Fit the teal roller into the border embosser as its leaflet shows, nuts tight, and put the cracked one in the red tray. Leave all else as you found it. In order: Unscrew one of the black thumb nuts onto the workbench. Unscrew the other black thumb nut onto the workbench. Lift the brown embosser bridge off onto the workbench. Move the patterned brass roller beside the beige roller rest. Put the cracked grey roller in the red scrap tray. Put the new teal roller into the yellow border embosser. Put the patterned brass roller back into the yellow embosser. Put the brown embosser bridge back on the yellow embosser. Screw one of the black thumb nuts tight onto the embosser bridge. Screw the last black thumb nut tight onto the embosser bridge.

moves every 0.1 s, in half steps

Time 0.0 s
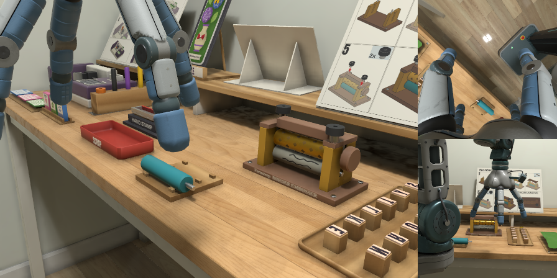C519 R477523330500600500431500572160t500407658i593500658m500593658r407500658e405450332

hold
B505500500
B518500500
B533500500
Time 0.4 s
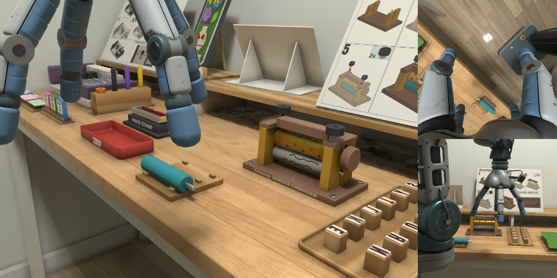C519 R481523333500600500431500573160t500407658i593500658m500593658r407500658e408450335

B540500500
B535500500
B522500500
hold
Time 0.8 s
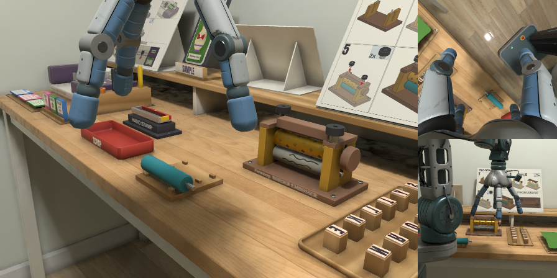C519 R490523343500600500431500572160t500407658i593500658m500593658r407500658e418450345

hold
hold
hold
R515500514500524500500t500504500i496500500m500496500r504500500
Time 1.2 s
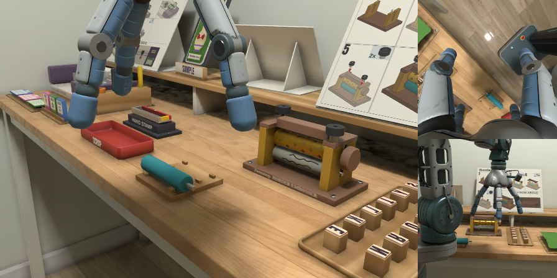C519 R490523343500600500433500574160t500407658i593500658m500593658r407500658e418450345

R529500524500552500500t500512500i488500500m500488500r512500500
R543500537500576500500t500512500
R545500539500590500500t500511499i489500499m500489499r511500499
R544500538500598500500t500511499i489500499m500490499r510500499
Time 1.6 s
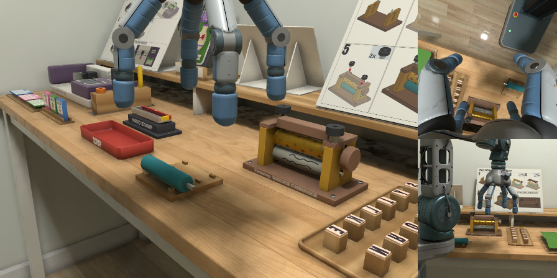C519 R499523350500600500485500599139t500422657i579500658m500579658r421500658e426450350

R541502535500600500500t500512500i489500500m500489500r511500500
R538502532500598500500t500513500i488500500m500488500r512500500
R537502531500598500500t500513500i488500500m500488500r512500500
R537502531499598499500t500512500i488500500m500488500r512500500
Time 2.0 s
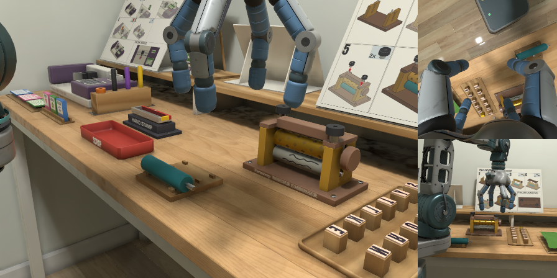C519 R507524357499600500555500583109t500438657i565500657m500566657r434500657e435451357

R537502531499598499500t500512500i488500500m500488500r512500500
R535500530500598500500t500512500i488500500m500488500r512500500
R534502528501598499500t500512500i488500500m500488500r512500500
R532502527500600497500t500512500i488500500m500488500r512500500
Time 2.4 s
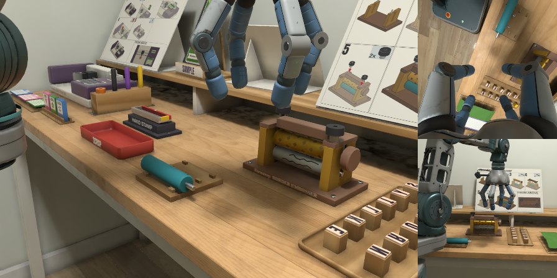C519 R515524363500600500597500525080t500453657i551500658m500552658r448500658e442452363

R532502527499600499500t500512500i488500500m500488500r512500500
R534502528500598500500t500512500i488500500m500488500r512500500
R535504527500598500500t500505500i488500500m500488500r512500500
R532504527500598500500t500505500i495500500m500493500r507500500
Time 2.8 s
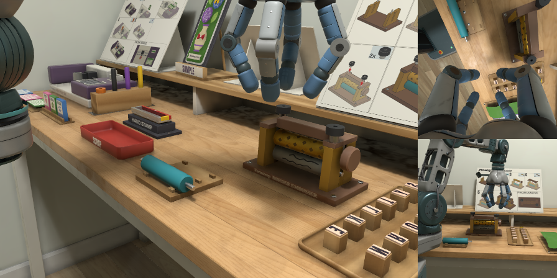C519 R522525369499600500588501453054t500465657i537500658m500538658r462500658e450455369

R532504527500598497500i495500500m500495500r505500500
R534504528500600497500i497500499m500497499r503500499
R534504528500600500500t500506498i489500497m500490497r510500497
R534506528500598500500t500502499i496500499m500496499r504500499
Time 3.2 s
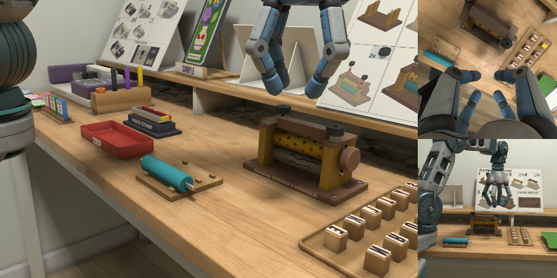C519 R529525375499600500534500406042t500470656i531500656m500531656r469500656e457458374

R535506530499598499500t500506498i491500497m500490497r510500497
R535506533499600499500t500497501i503500501m500503501r497500501
R538510532500600497500m500504502r496500502
R541512532500598497500i505500502
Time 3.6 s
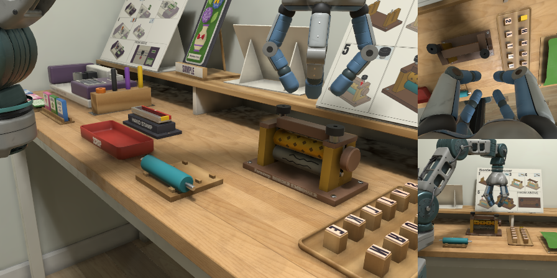C519 R536527381500600500470500404042t500469657i530500656m500530656r470500656e464464379

R542514534499598499500e542536517
R544520538500598500500e545548522
R542528534500592500500e545552522
R531530528499564499500e535542521
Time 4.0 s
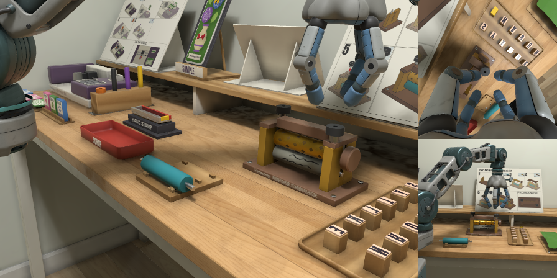C519 R546532390499600500412499452046t500468657i532500657m500533658r467500658e474474384

R519528518500532497500e522528520
R510518507e506518517
R502510504500502500500e500508511
R499504501e499502504
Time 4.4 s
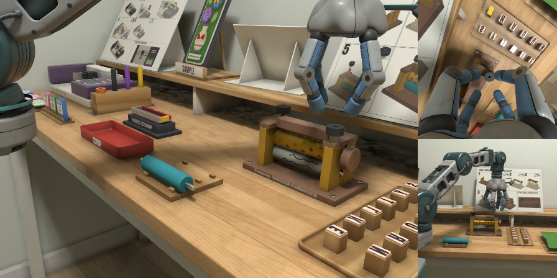C519 R548535391500600500408500460046t500468657i532500657m500533658r467500658e477479387

hold
hold
hold
hold
hold
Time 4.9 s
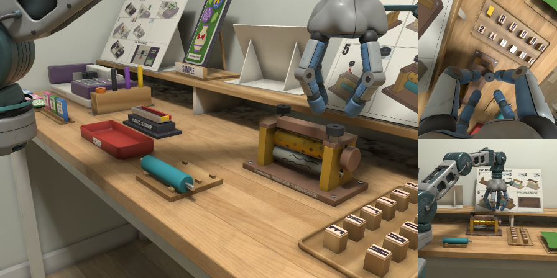C519 R548536391500600500408500460046t500468657i532500657m500533658r467500658e477479387

R500514497
R500528494
R497534497
R499530499
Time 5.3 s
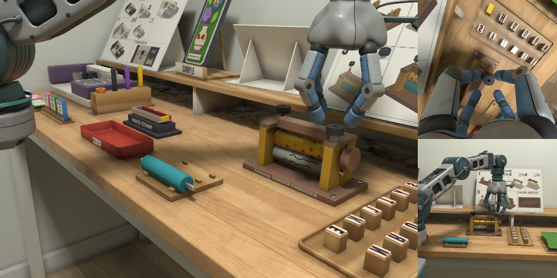C519 R548540390500600500408500460046t500468657i532500657m500533658r467500658e477484391

R500524497
R499520499
hold
R499504501
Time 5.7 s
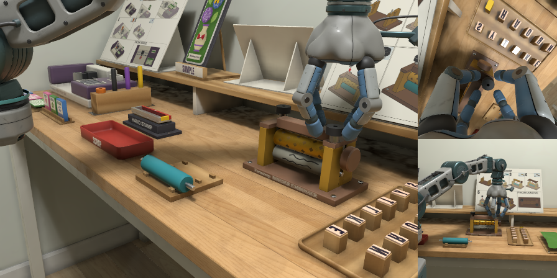C519 R547544390500600500408500460046t500468657i532500657m500533658r467500658e477488393

hold
Rt500505500i495500500m500494500r506500500
Rt500511500i489500500m500488500r512500500
Rt500511500i489500500m500488500r512500500
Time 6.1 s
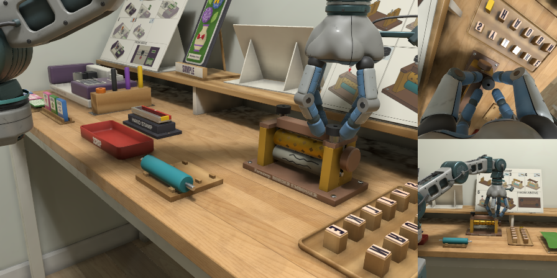C519 R547544390500600500408500460031t500475657i526500657m500525658r474500658e477488393

Rt500501500i498500500m500497499r503500499
Rt500504498i491500496m500491496r509500496
Rt500509495i484500492m500485492r515500492
Rt500513493i479500489m500480489r520500489
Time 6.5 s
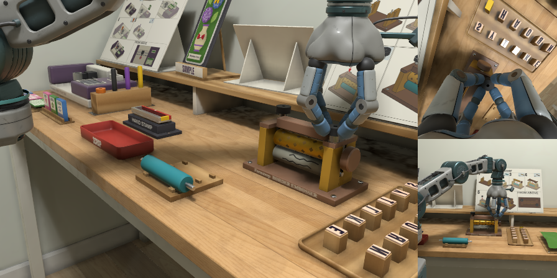C519 R547544390500600500408500460021t500479656i522500656m500519656r482500655e477488392

Rt500507497i487500494m500489495r509500496
Rm500489495
hold
hold
R501498501500454500500
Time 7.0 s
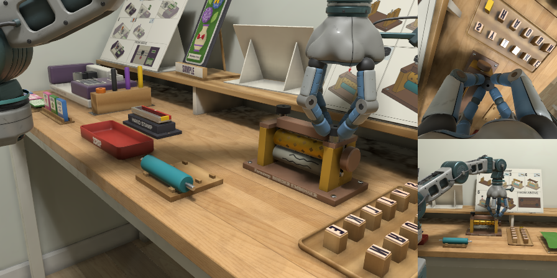C519 R547544390500600500410500457021t500479656i522500656m500519656r482500655e477488393

R501498501500406500500t500508496i485500493m500487493r511500494
R500498500500388500500t500509495i483500491m500484491r513500493e494498495
R501498501501386499500t500510495i481500490m500482490r515500492e495490487
R501498501501388499500e495474479
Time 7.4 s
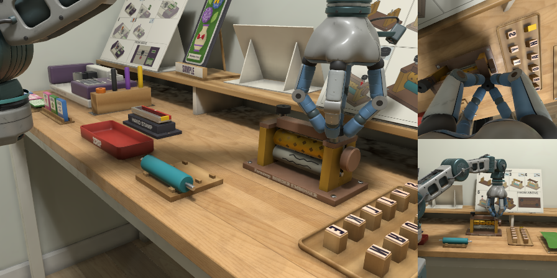C519 R547544390500600500470500405021t500480655i522500656m500519656r482500655e476485390

R502496504501386499500
R502498504500386500500e498484493
R502498504500386500500
R500496506500386500500
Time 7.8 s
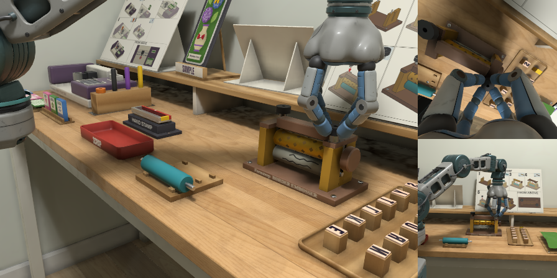C519 R547544389500600500550500414021t500480655i522500656m500519656r482500655e475481388

R500496506501386499500e498496496
R500498506500386500500
R499498507500386500500
R499498507501388501500
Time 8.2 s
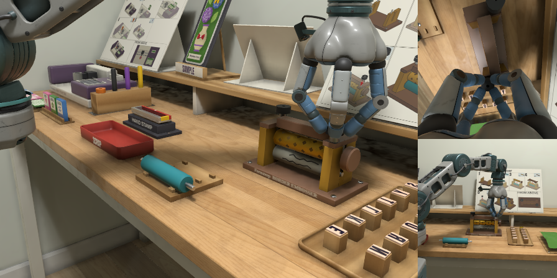C519 R548544389501600500598500479021t500480655i521500656m500519656r482500655e475480387

R499498507501386501500
R498498509500386500500
R496498507500386500500
R496498507500386500500
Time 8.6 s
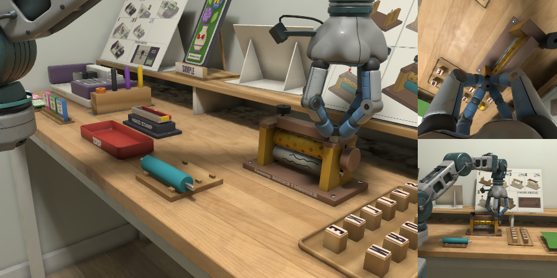C519 R548544389500600500587499550021t500480655i521500656m500519656r482500655e476479386

R496498507499386501500
R495496506499386501500
R495498506500386500500m501482490r516501491
R495498506500388500500
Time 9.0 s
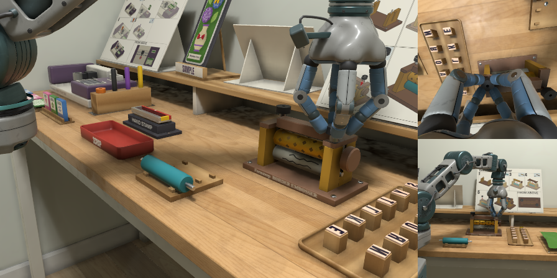C519 R548544390501600500511500599021t500479655i521500656m500519655r482500655e476478385

R493496505499388501500
R494498503499386501500
R494498503501386501500
R494496503501388501500
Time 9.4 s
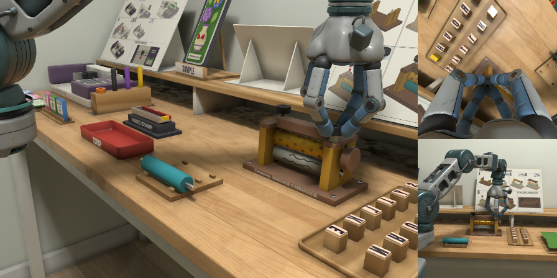C519 R548544390500600500433500575021t500479656i521500656m500519655r482500655e476476383

R496496502500392500500t500508497i486500494m501487494r512500494
R496498502500410500500t500503499i495500498m500496498r504500498
R496498502500442500500t500499500i501500500m500501500r499500500
R499498501500512500500t500497500i502500500m500503500r497500500
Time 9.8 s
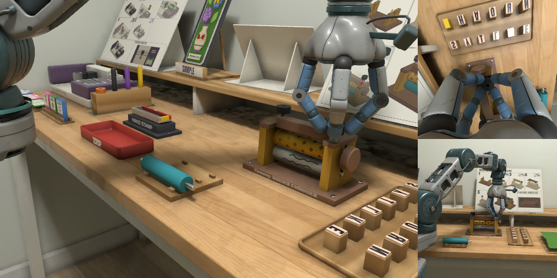C519 R548544390500600500405500530023t500478656i523500657m500520656r481500655e476475381

R499498501500576500500e498508514
R499500499500608500500
R499500501499614501500i500500499
R499500499499614501500
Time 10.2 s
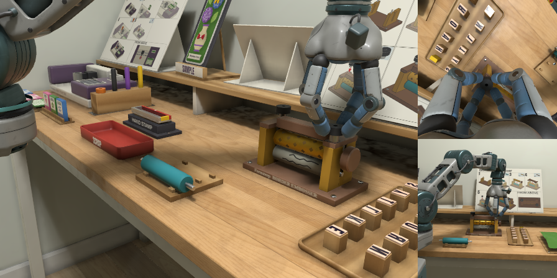C519 R548544390500600500453500588028t500475656i524500656m500522656r478500655e476477384

R499500499500614500500
R500500500500614500500
R500500500500612500500t500501499
R500500500500612500500
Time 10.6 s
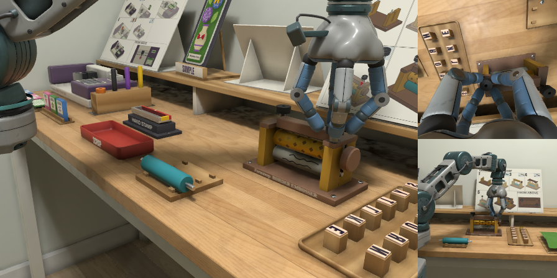C519 R548544390500600500534500594028t500475656i524500656m500522656r477500655e476478385

R497500500500614500500t500502499
R499500499500614500500r502500499
R499500499500612500500r504500499
R497500500501612501500
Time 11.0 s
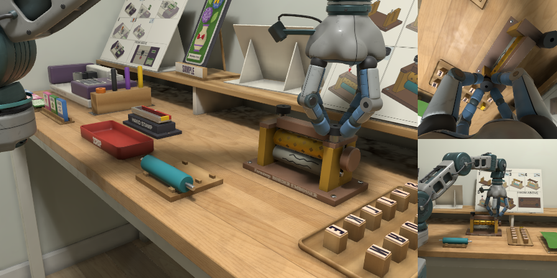C519 R548544390500600500588500547027t500476655i524500656m500522656r476500656e475479387

R499500501501612501500r505500498
R500500500500612500500
R499500501500614500500
R499500501500614500500r504500498e499510507
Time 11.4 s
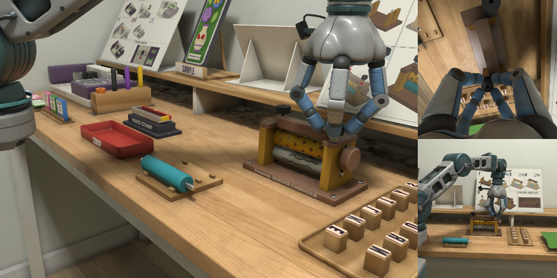C519 R548544390500600500590500456028t500476655i524500656m500523656r478500655e475480387

R499500501500612500500r505500498
R500500503500612500500m500498499
R499500501500612500500
R500500503500612500500
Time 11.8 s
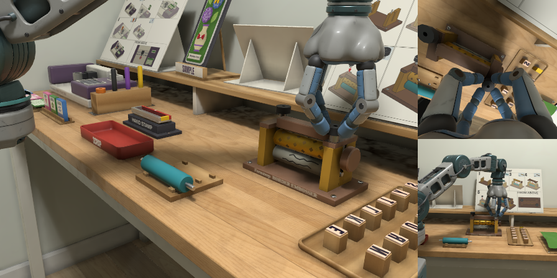C519 R547544390500600500528500404028t500476655i524500656m500523656r479500655e475482388

R500498503499612499500e499512513
R500498500499612499500m500497499e499506510
R499500501500614500500e499500501
R500500500500614500500m500496498r502500499
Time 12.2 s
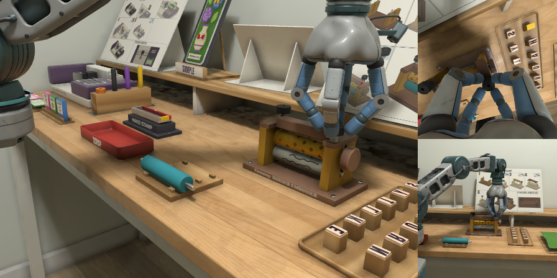C519 R547544390500600500447500415027t500476655i525500656m500523656r480500654e475483389

R501500501500608500500t500500502i504500502m500502501r495500502e500514506
R501500501500588500500m500504502r494500503
R499500499500564500500t500501502
R499500499500536500500t500503500
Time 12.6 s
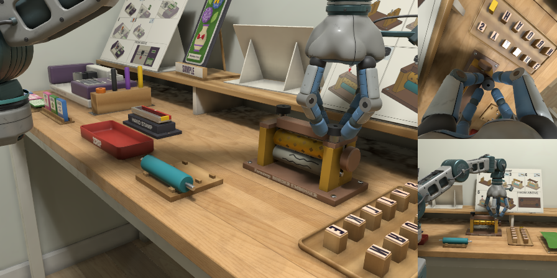C519 R547544390500600500409500458030t500477657i528500658m500526657r475500657e476486391

Rt500501500i498500500m500499500r501500500
Rt500504498i491500497m500492497r507500497
Rt500508496i484500494m500484494r515500494
Rt500513493i478500489m500478489r521500489
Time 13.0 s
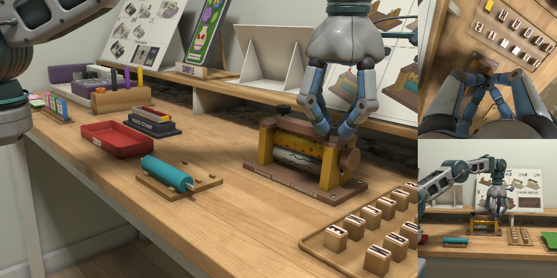C519 R548544390500600500408500460022t500479656i523500656m500520656r481500655e476487391

Rt500513494m500482491r516500492
Rt500508496i488500494m500490495r508500496
Rt500508497
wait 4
R499496501
hold
hold
R499496501500454500500e502500504
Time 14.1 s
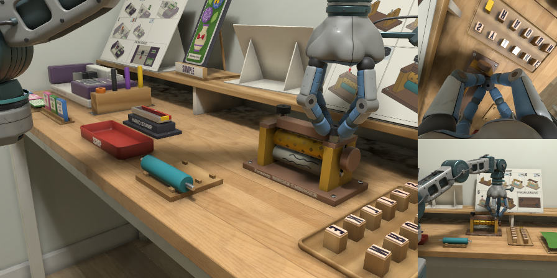C519 R548544390500600500410500457021t500480656i523500656m500520655r482500655e476487391

R500496500500408500500
R500496500500388500500t500509496i487499494m501488494r509499496
R500496500501386499500t500510495i485499492m501485492r512499494
R500496503501386499500t500511494i482499491m501483491r514499493e494484489
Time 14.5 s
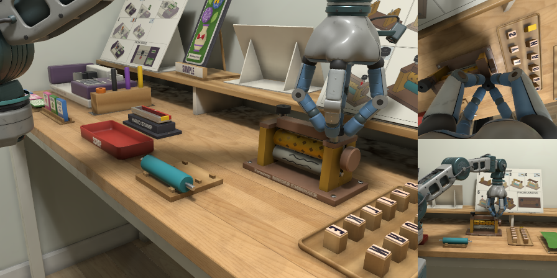C519 R547544390500600500469500405021t500480656i522500656m500520655r482500655e475484389

R500496503500386500500t500512494i482499491m501482491r515499492e500484494
R500496503500386500500i482499491m501482491r515499492
R502496504500386500500i482499491m501482490r515499492
R502496504501388499500
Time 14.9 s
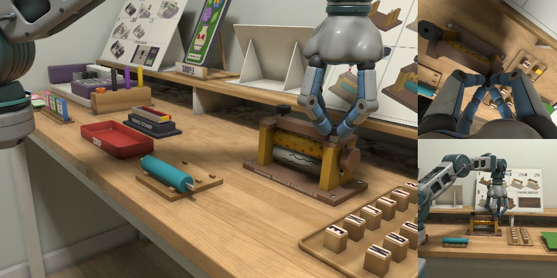C519 R547544389500600500550500414020t500481656i522500656m500520655r482500655e475481388

R500496506501388499500
R500496506500386500500
R500496506500386500500
R499496507500386500500
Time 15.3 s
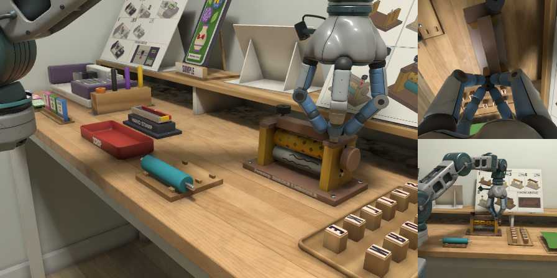C519 R548544389500600500598500479020t500481656i522500656m500520655r482500655e475479386

R499496507500386500500e501500501
R498496509500386500500
R498496509500386500500
R496496507500386500500
